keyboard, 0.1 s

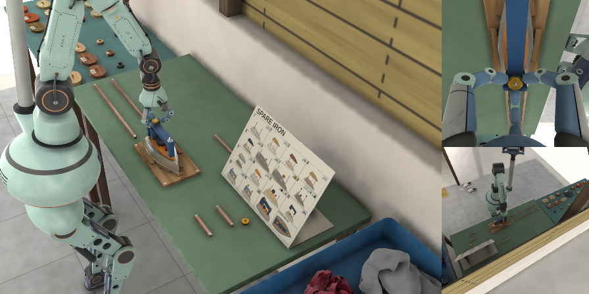R -236 1118 1515, 0 100 0, -100 0 -3, 28, tips 0 -22 132, 19 11 133, -19 11 133. Base. Camera 1246, 0 63 78, 100 0 0

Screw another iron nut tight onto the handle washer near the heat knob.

> f1 e1 x5 thumb 0 6 1 index -4 -3 0 middle 4 -2 0
